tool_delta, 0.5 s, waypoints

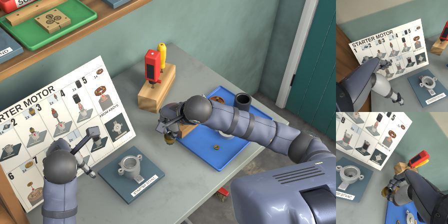R 16 1014 807, 0 100 0, -54 0 84, 14, tips 15 32 124, 24 61 126, 6 61 125, -10 43 56, -22 41 51. L -228 937 650, 28 92 27, 69 0 -73, 96, tips 15 12 123, 21 -106 124, 4 -106 125, -13 -107 122, -28 -104 102. Base. Camera 1145, 1 75 66, 100 -1 0

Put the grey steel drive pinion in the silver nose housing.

R616504500499500465486t501511497i499494498m500495498r500500500l500500500 L500500500
